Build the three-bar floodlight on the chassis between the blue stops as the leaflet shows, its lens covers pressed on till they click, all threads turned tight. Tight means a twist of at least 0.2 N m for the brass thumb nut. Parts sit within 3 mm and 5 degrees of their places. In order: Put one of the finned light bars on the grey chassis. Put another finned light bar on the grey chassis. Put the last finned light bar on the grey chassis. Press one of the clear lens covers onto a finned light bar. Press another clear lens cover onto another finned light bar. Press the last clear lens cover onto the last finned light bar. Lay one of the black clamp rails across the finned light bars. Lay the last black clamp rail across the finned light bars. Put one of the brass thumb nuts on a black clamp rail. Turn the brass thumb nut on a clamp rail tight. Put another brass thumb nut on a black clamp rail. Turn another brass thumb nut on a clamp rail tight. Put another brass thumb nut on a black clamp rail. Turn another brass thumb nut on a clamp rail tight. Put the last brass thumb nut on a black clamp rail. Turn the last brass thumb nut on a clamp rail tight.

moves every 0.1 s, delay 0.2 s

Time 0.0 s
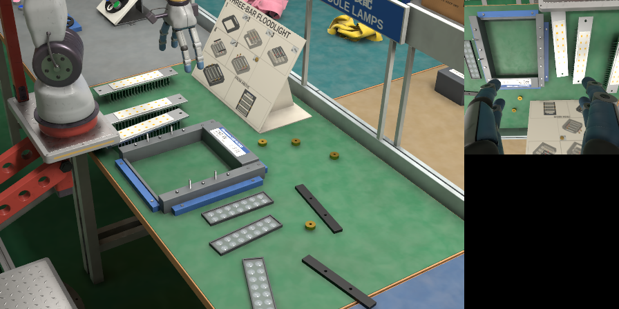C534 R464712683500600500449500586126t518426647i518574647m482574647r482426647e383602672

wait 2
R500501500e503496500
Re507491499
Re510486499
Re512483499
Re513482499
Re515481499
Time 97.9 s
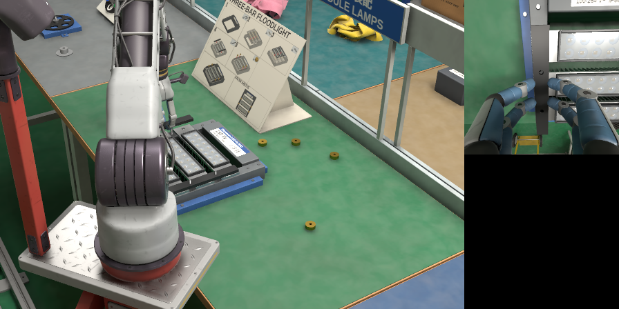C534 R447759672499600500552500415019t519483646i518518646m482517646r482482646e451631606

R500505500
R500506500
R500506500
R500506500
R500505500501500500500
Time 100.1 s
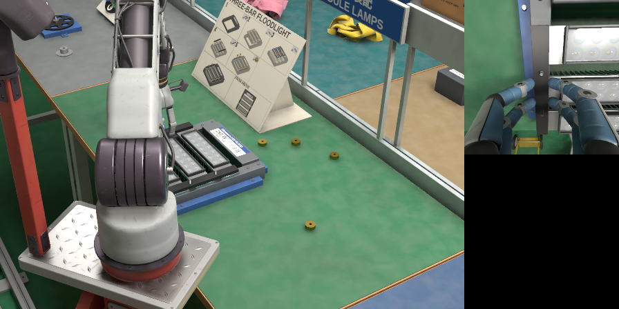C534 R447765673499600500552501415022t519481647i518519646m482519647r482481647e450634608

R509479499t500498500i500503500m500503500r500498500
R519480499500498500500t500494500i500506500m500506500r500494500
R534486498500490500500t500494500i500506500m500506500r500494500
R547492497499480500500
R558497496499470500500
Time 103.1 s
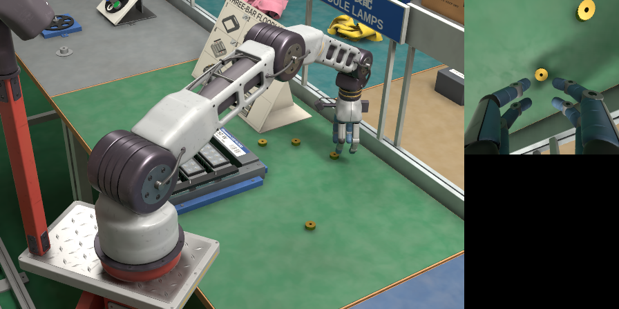C534 R575770664500600500498500600034t519475646i518525646m482525646r482475646e521670597

hold
hold
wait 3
R496503499
R493507499
R493511500501500499500
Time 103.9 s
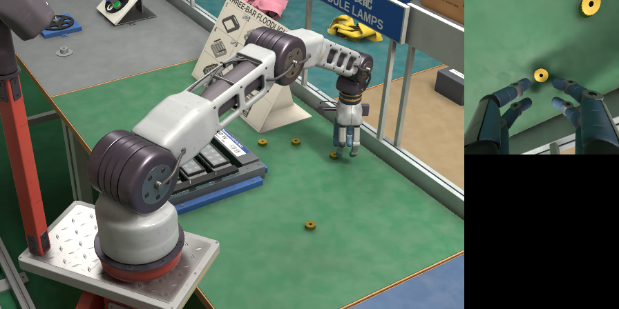C534 R575771664500600500498500600034t519475646i518525646m482525646r482475646e521671598

R497513500
R499512500
R500509500
R500505500
hold
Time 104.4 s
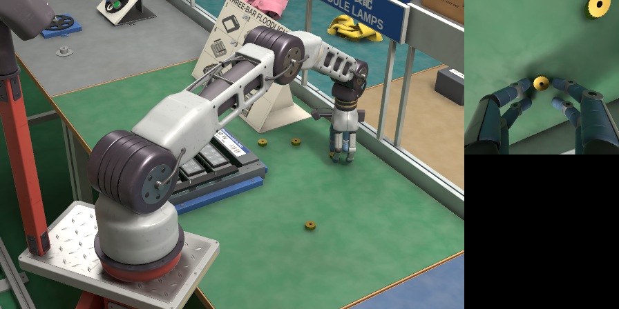C534 R573777664500600501498499600034t519475646i518525646m482525646r482475646e520672598

Rt500503500i500498500m500498500r500503500
Rt500506500i500494500m500494500r500506500
Rt500510500i500491500m500491500r500510500
Rt500501500i500499500m500499500r500501500
Rt500504499i500494499m500494499r500506499
Rt500507497i500490496m500490496r500510496
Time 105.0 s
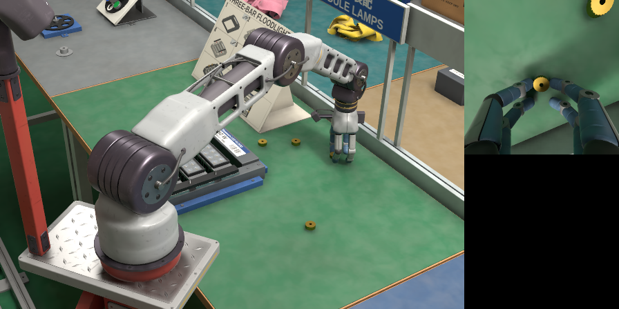C534 R573777664500600500498500600021t519482646i518519646m482519646r482481646e520672598

Rt500509497i500488496m500488496r500512496
Rm500491497r500509497
Ri500489497
Rt500509498
Rm500498500r500502500
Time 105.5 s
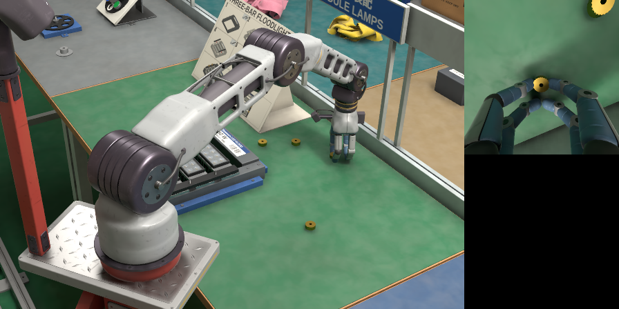C534 R573777664500600500498500600018t519482645i518517645m482507642r482493642e520672598

R500500500t500511497i500487496m500496499r500504499
R499494500500500500500t500512496i500484494m500494498r500506498
R498485500t500513495i500482493m500493497r500507497
R493473498500496500500i500481493m500493497r500507497
R487466495500491500500
R476463491500480500500
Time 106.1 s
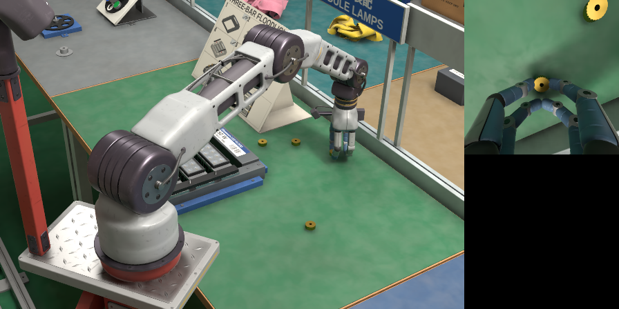C534 R572772664500600500496500600018t519484646i518517646m482506642r482494642e519667598

R468466487500470500500
R461473485499462500500
R459481485499460501500
R459488485499459501500
R461491485500459501500
